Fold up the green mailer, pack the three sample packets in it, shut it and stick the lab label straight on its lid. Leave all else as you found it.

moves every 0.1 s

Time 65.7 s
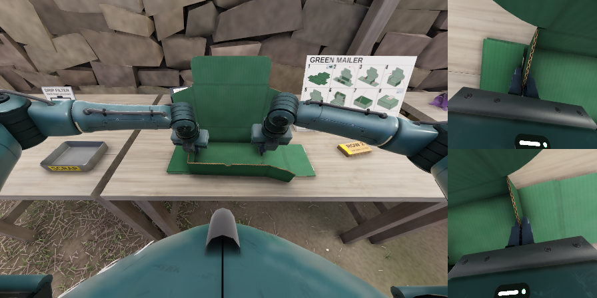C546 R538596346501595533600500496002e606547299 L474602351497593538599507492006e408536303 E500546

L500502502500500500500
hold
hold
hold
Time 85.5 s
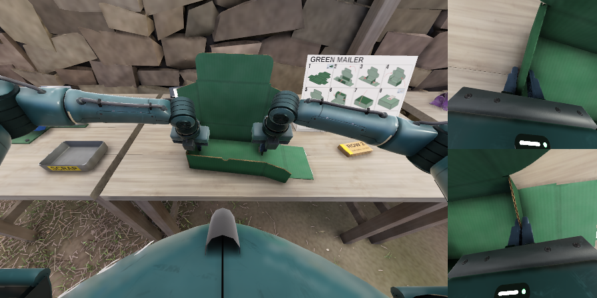C546 R539596346501595531600500495002e606548298 L475598349497593538600506494018e409530303 E500546

L499504501500499502491
L499503501500498502494
L500503500500497502493
L500503500500497502493
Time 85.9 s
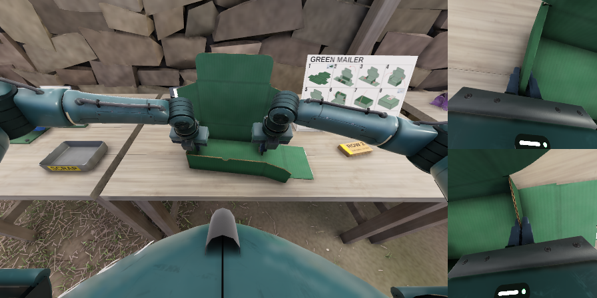C546 R539596346501595531600500495002e606548298 L474598350498593537600505493013e408530302 E500546

L500503500500498502493
L499503501500497503494
L499503501500496504495
L499503502500496504495
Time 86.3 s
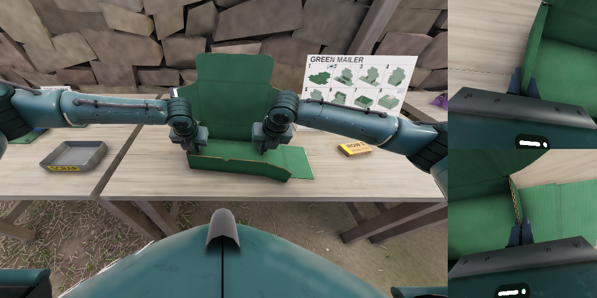C546 R539596346501595531600500495002e606548298 L475599349500593537600503492010e407530302 E500546

hold
hold
hold
hold
L499503501501500505500
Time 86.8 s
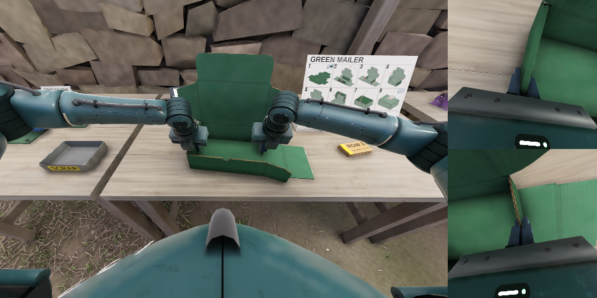C546 R539596346501595531600500495002e606548298 L475599349501593537600502491009e407530302 E500546

L499504502501503505500
L499504502501502505500
hold
hold
